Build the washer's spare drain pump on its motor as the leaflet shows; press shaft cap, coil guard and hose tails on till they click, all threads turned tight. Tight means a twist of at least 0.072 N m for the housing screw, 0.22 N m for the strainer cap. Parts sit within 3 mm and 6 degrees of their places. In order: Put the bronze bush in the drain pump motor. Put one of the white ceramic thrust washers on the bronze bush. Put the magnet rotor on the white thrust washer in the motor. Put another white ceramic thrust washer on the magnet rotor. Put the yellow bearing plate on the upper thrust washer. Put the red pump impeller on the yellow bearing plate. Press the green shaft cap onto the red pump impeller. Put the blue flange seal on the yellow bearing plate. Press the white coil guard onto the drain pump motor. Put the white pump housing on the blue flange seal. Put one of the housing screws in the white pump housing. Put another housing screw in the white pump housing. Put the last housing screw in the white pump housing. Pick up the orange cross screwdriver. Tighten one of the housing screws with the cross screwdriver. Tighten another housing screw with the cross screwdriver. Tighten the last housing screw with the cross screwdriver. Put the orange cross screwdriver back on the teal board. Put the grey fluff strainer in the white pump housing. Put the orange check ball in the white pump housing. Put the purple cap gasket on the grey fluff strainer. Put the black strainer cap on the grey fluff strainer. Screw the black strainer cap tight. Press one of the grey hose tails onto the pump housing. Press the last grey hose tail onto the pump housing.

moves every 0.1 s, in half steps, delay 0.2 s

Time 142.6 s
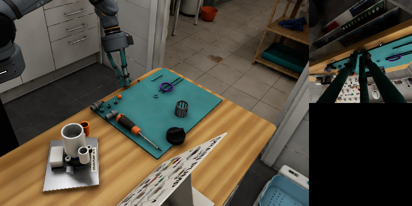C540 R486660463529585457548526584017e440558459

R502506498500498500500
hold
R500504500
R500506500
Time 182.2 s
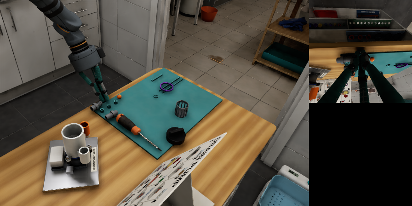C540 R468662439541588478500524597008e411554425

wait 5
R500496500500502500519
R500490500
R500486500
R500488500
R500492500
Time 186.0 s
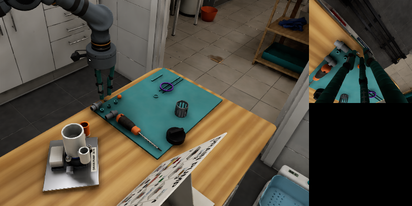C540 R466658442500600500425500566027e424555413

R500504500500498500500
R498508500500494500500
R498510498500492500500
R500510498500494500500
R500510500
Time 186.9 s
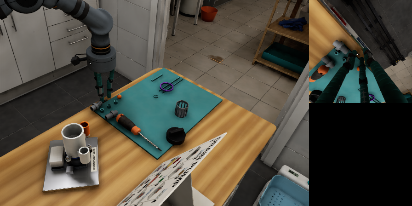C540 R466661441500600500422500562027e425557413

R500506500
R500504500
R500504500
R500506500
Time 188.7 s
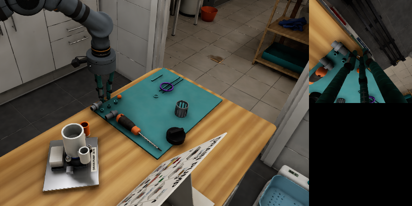C540 R466663441500600500422500562023e425558413

R500500500500500500500
hold
hold
hold
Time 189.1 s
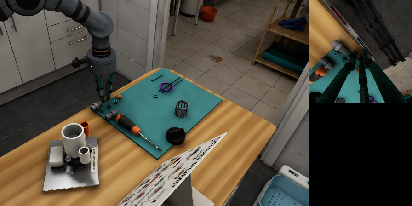C540 R466663441500600500421500562019e425558413

hold
hold
R500500500500502500506
hold
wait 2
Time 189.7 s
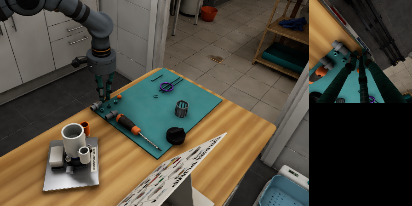C540 R466663441500600500422500562018e425558413

hold
R500482500
R500462498
R498448494500508500500
R494448488498520500500
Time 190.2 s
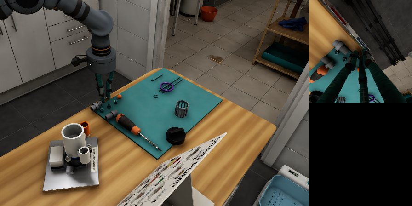C540 R467661441500600500422500562018e425557413

R486456466498538500500
R476468438500554502500
R467480408500570502500
R461490392500580502500
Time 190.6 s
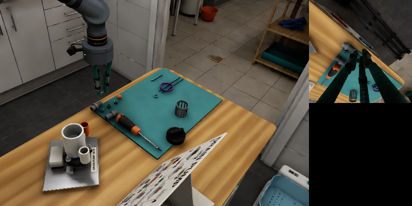C540 R464650436501600500437501578018e423548409

R461504394500582502500
R463520404498578502500
R472536428498566502500
R482546454498552502500
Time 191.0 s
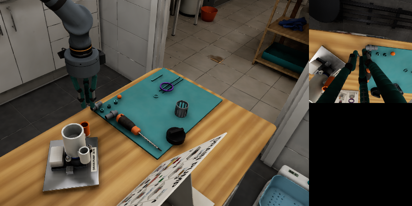C540 R456649413501600501491500600018e420534395

R492544478500532500500
R498534492500516500500
R500516500500506500500
R500506502
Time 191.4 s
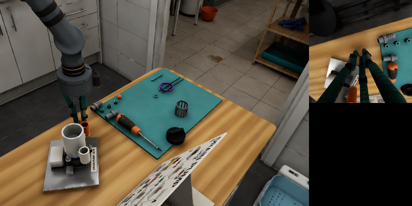C540 R453659404500600500525500597018e422536390

hold
R500500500500500500500
R500500500
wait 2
R500502500
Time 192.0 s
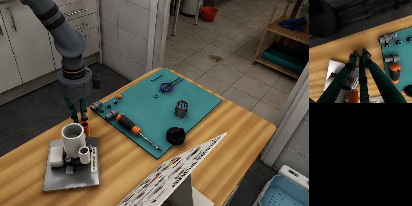C540 R453660405500600500526500596018e423537391

R500506500
R500510500
R500510500
R500510500
R500510500
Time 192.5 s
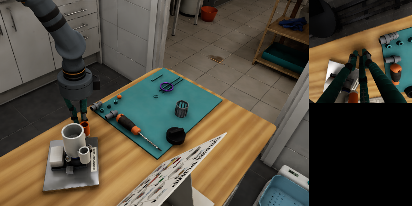C540 R453662404500600500526500596018e424538391

R500510500
R500508500
R500500500
hold
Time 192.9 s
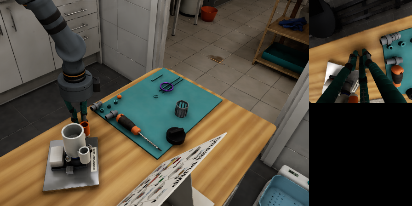C540 R453663405500600500526500596018e425540391

hold
hold
hold
hold
R500500500500500500510
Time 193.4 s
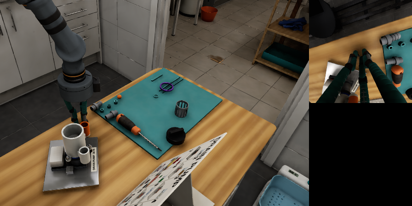C540 R453663405500600500526500596018e425540391

hold
hold
hold
hold
hold
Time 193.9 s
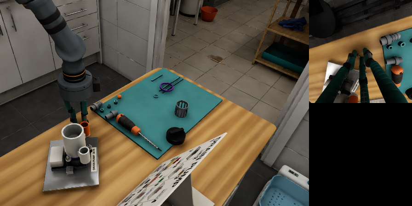C540 R453663405500600500526500596028e425539391

R500484500
R500468500500500500489
R500466500498498498500
R498474498498492494500
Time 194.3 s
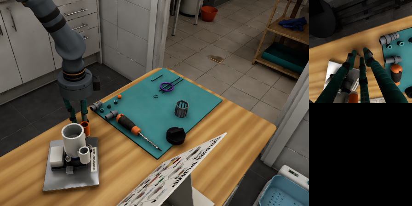C540 R453661405500600500526500596028e424539391

R496484498494480484500
R494490494490468474500
R490494498490466474500e464484510
R486498500490470478500
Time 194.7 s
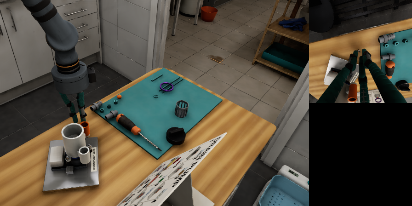C540 R452656404509600497516501599017e419533391

R488502496488470478500
R488502496488472478500e458512496
R490504498486470478500e458516500
R492508500482468476500e454528504
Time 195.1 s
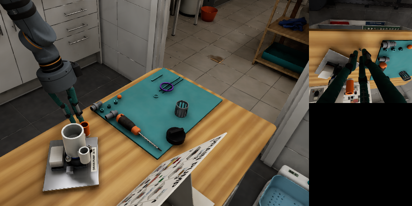C540 R450656403528596493492509599017e411531392

R496510500484474480500e464526508
R500510500492484488500
R504508500498494494500
R504504500498498498500
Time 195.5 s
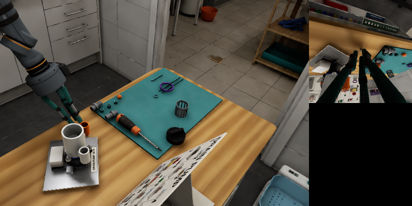C540 R449657403544589490475523594017e402536392

hold
hold
hold
hold
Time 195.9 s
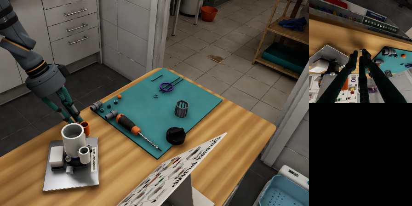C540 R449658403546588490474524593017e401538393

hold
R500502500500502500500
R504504500500508500500
R506506502500514500500
R506506504500516500500
R506506502500516500500
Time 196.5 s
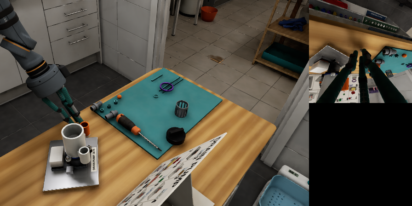C540 R450658403546588489477524594017e402539394

R506508500500512500500
R506508500500506500500
R504508498
R504506498
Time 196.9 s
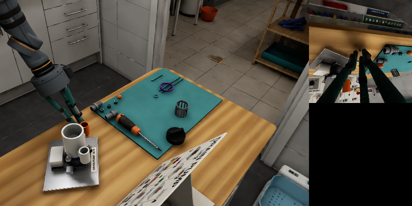C540 R451660403544588484487524596017e404540397

R504506500
R502506500
R500506500
R500504500
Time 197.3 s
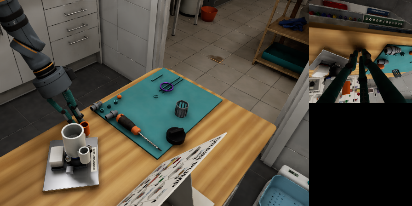C540 R452661403544588484488524596018e405542398

R500500500
hold
R500500500
hold
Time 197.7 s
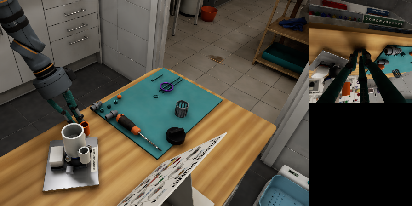C540 R452662403544588484488524596017e405542398

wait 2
R502502498
R502502498500498500490
R502502498500500500500
hold
R502502500500502500500
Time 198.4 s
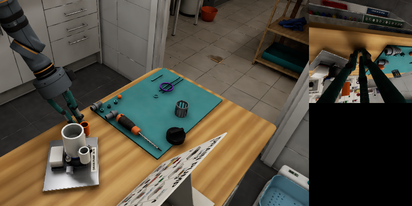C540 R452662403544588484487524596016e405542397

R500500500
hold
R500500500500500500496
hold
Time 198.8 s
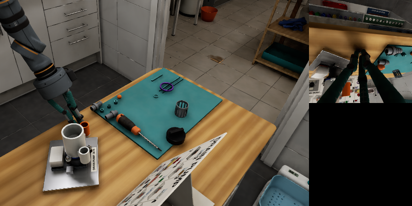C540 R452662403544588484488524596011e405543397

R500500500
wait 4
R500484500
R500468500498498500500
R500468498490488502500
R500476496480474506500
